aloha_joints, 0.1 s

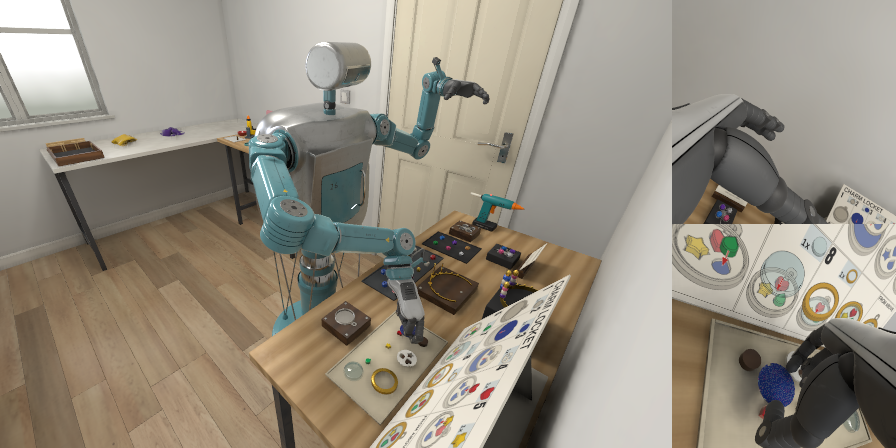R joints 88 34 -105 99 42 -85 112, 542 -211 28, -2 -3 -100, 80 -60 0, 24, tips 16 20 107, 16 73 108, 6 45 64. L joints 18 61 62 132 99 -83 90, 353 347 497, 45 -86 -24, -89 -46 -2, 96, tips 15 12 123, 21 -106 124, 4 -106 125. Torso joints 279. Base. Camera 783 -726 636, -59 64 -49, 73 68 0
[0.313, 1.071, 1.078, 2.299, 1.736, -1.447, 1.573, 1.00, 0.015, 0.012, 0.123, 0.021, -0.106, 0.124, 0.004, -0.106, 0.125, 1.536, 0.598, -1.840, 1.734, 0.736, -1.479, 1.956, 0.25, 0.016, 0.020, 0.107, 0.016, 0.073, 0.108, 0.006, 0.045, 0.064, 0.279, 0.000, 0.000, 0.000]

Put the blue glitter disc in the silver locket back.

[0.313, 1.071, 1.078, 2.300, 1.735, -1.447, 1.573, 1.00, 0.015, 0.012, 0.123, 0.021, -0.106, 0.124, 0.004, -0.106, 0.125, 1.576, 0.641, -1.873, 1.888, 0.833, -1.687, 2.076, 0.09, 0.016, 0.023, 0.106, 0.017, 0.069, 0.107, 0.006, 0.045, 0.064, 0.280, 0.000, 0.000, 0.000]
